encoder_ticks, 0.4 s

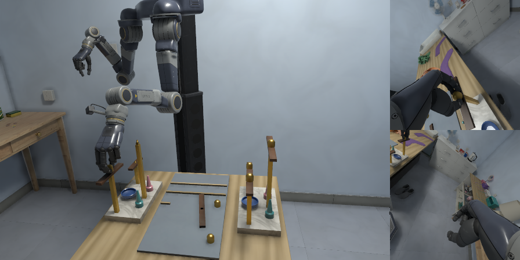R joints 83 36 -39 124 69 -116 -25, 330 -328 400, 0 0 -100, 86 50 -1, 15, tips 15 26 124, 15 68 125, 6 43 74, -10 41 66, -21 39 59. L joints 46 18 -17 87 -6 -69 17, 466 475 194, -2 1 -100, -70 -72 1, 15, tips 17 -31 123, 24 -61 125, 7 -61 125, -10 -43 56, -22 -42 50. Torso joints 740. Base. Camera 652 1322 605, -49 -80 -34, -84 54 -5
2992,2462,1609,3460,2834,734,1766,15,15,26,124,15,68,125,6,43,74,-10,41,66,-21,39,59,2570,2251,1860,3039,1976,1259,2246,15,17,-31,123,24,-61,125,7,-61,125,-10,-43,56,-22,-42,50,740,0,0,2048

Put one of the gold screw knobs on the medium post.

2991,2461,1608,3460,2833,735,1765,15,15,26,124,15,68,125,6,43,75,-10,41,65,-22,39,59,2712,2326,1837,2946,2392,1213,1593,1,16,-42,121,23,-55,123,6,-55,123,-10,-42,56,-22,-42,50,741,0,0,2048
